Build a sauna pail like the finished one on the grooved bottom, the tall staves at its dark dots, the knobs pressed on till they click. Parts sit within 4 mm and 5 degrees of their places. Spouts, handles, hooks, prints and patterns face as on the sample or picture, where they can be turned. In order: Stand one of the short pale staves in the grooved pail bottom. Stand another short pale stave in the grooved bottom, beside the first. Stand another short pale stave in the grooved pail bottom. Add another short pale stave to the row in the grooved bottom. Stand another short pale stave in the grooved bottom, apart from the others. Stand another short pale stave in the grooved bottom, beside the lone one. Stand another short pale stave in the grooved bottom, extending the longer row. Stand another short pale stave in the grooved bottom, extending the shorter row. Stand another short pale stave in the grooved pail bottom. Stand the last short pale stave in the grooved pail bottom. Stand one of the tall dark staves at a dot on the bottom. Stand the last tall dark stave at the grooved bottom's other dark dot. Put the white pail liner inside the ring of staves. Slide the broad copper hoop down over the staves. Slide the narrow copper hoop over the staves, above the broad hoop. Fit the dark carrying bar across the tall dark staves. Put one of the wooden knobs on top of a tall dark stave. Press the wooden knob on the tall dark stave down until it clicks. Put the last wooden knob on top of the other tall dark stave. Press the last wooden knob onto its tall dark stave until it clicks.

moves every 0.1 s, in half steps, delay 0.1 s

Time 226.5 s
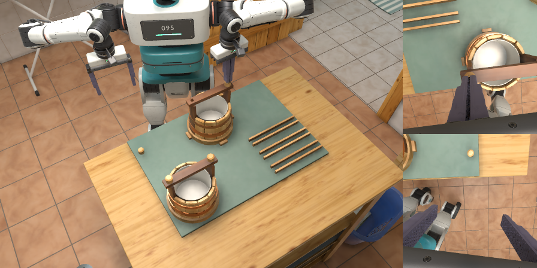C554 R412755491500600500406500466122e344710516 L517755499500600500414500449000e582699536

hold
L500504500
L500510500
L500514500
L500516500
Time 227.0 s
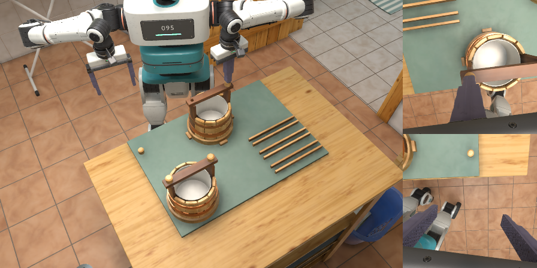C554 R412755491500600500406500466122e344710516 L517756499500600500414500449000e582700536

L500522500
L502528501
L502530501
hold
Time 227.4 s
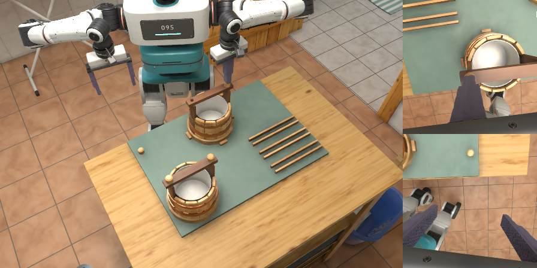C554 R412755492500600500406500466122e344710516 L517756499500600499414499449000e582700536

L504526501
L504518501e499498502
L504508501
L502500501
